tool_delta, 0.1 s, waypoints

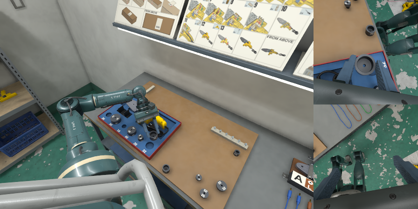R 319 402 -115, 0 100 0, 46 0 -89, 110. L -44 645 449, 29 73 -61, -91 1 -42, 41. Base. Camera 1561, -3 71 71, 100 4 0

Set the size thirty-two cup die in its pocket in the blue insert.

R500500501 L475523511493501507489 B500500500
